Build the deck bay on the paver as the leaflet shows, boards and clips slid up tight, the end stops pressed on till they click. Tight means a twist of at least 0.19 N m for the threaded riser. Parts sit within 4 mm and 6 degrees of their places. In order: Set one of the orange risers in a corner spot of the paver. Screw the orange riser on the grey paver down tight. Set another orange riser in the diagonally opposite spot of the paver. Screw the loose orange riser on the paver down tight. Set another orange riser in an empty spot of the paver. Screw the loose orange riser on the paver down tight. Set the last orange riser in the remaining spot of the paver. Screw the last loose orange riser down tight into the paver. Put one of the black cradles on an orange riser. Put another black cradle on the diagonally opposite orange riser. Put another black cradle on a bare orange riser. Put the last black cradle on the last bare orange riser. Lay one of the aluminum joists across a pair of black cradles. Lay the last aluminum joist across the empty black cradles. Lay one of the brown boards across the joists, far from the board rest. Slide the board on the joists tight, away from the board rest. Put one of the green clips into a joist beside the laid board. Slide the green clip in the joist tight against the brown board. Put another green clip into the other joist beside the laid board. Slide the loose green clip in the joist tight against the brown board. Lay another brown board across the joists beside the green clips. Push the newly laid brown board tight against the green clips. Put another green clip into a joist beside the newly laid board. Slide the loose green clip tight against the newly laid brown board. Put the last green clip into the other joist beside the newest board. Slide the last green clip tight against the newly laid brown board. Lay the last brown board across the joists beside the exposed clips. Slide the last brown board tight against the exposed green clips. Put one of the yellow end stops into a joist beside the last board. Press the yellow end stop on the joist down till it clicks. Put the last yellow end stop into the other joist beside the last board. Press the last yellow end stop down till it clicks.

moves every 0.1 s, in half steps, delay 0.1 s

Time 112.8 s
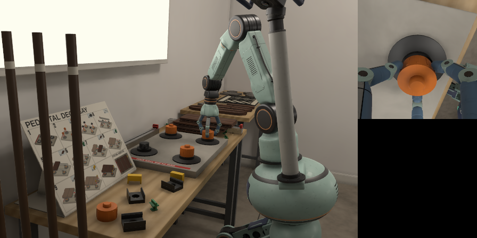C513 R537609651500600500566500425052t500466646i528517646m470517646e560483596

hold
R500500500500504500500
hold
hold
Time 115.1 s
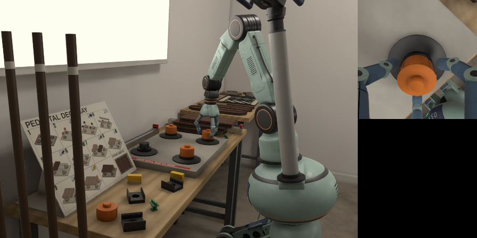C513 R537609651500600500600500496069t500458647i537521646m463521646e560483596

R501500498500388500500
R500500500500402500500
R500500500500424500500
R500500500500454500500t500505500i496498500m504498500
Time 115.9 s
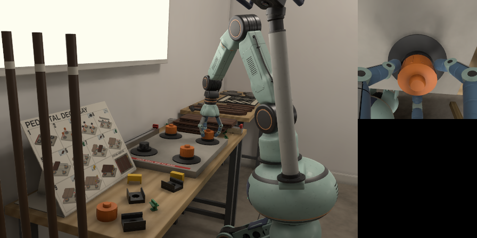C513 R537609651500600500572500570059t500463647i532519647m467519647e560483596

Rt500505500i496498500m504498500
Rt500499500i500499500m504498500
Rt500499500m504498500
Rt500506498i494496498m505497498
Rt500512497i487492496m512493496
Rt500516495i481490493m517490493
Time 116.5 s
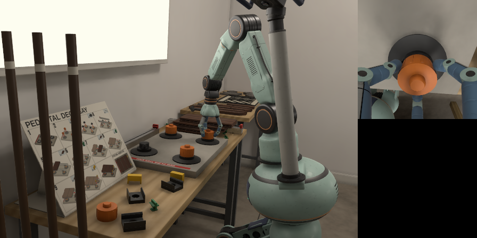C513 R537609651500600500572500570052t500466647i530518646m471517646e560483596

hold
R500500500500514500500i483490494
R500500500500542500500
R500500500500574500500
R500500500500598500500
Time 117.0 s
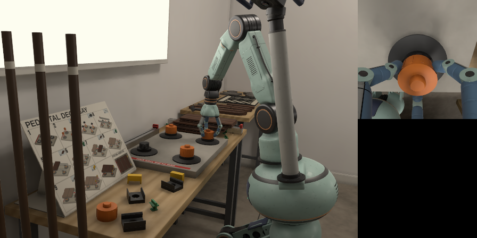C513 R537610651500600500585500552052t500466646i530517646m472517646e560483596

R500500500500608500500
R500500500500612500500
R500500500500616500500
R501500503500614500500
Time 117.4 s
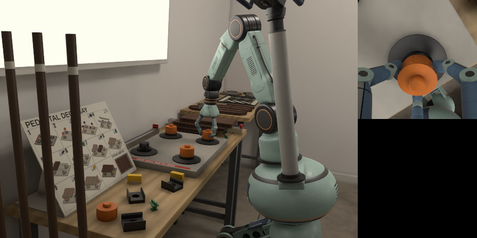C513 R537610651500600500596500472052t500466646i530517646m472517646e560483596

R501500503498598499500
R501500503500576500500i481493494m514488494
R502500501500550500500i480498495m511483495
R501498498500522500500i479503495m508478495
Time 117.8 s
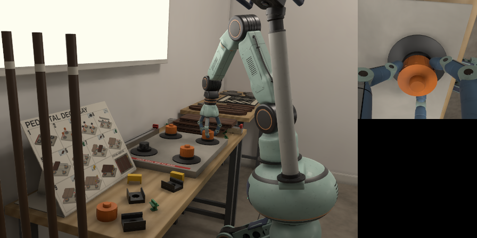C513 R537610651500600500560500420051t500466646i532509646m476524646e560483596

Ri478505495m506476494
R500500500i478506495m506474494
Ri478507495
R500500500500506500500t500507498i490501498m503487498
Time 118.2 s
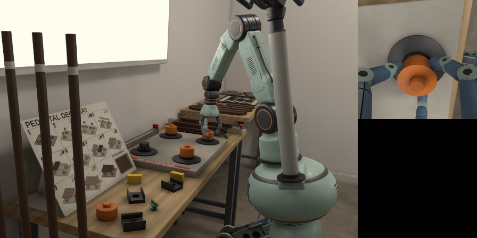C513 R537610651500600500557500418051t500466646i531511646m476524646e560483596

Rt500501500i501499500m501500500
Rt500498500i502500500m498501500
R500500500t500496500i504501500m496502500
Rt500491500i507507500m489502500
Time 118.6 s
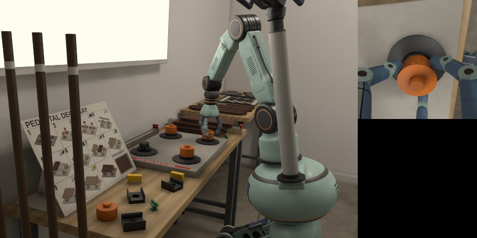C513 R537610651500600500555500417057t500463647i534511646m475526646e560483596

Rt500491500i506509500m487499500
Rt500495500i503508500m490497500
Ri500505500m495496500
Ri499503500
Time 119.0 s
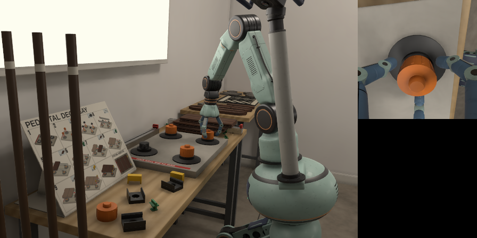C513 R537610651500600500555500416072t500456647i539520646m463524646e560483596

hold
hold
R500472500m500499500
R499440497500498500500
R497414489500494500500
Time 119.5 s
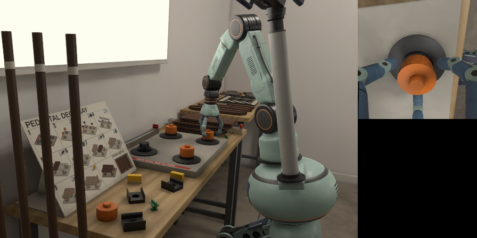C513 R537605651500600500555500416072t500456647i538521646m462523646e562481592

R491400479500486500500
R479404459498472499500
R468424436498456499500
R457456414498442499500
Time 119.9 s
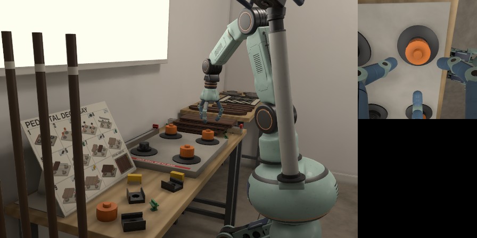C513 R534585644500600501567500426072t500456647i538521646m462522646e570476577

R450484397498430499500
R446504392500426500500
R445512390499424502500
R445516390497424501500
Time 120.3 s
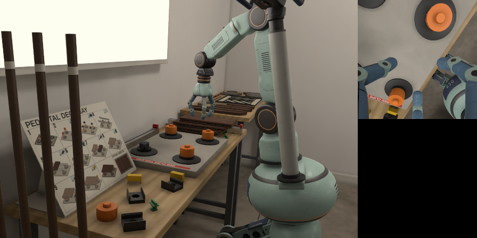C513 R523582622500600501595500470072t500456647i538521646m462522646e576474569

R445516390497424501500
R444516391497426501500
R445516390497424501500
R446516388497424501500
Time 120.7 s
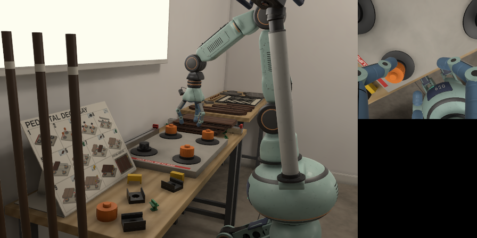C513 R511585598500600501596499527072t500456647i538521646m462522646e577473570

R444516387497424501500
R444516387497422501500
R442518388497422501500
R443518389497424501500
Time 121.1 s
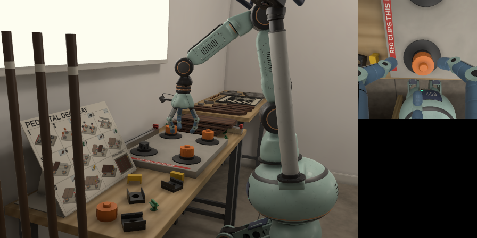C513 R499588574500600501565499576072t500456647i538521646m462522646e569475571

R443516389497424501500
R444516387497424501500
R444516387497424501500
R443516386497424501500
